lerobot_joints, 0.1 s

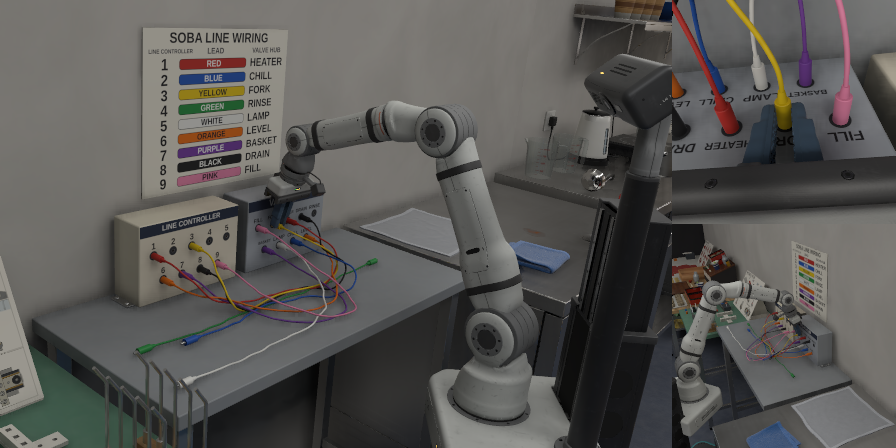R joints 40 22 89 0 52 1, 525 -394 122, 23 -20 -95, 65 76 0, 12. Torso joints 370. Base. Camera 436 1271 681, -3 -95 -32, -100 0 9
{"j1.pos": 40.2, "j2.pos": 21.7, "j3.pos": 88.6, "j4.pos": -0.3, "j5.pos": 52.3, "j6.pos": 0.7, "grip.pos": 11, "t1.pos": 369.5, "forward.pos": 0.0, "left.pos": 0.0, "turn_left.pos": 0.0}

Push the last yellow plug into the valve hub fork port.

{"j1.pos": 40.1, "j2.pos": 21.5, "j3.pos": 89.0, "j4.pos": -0.3, "j5.pos": 51.0, "j6.pos": 0.7, "grip.pos": 0, "t1.pos": 369.5, "forward.pos": 0.0, "left.pos": -0.1, "turn_left.pos": 0.0}
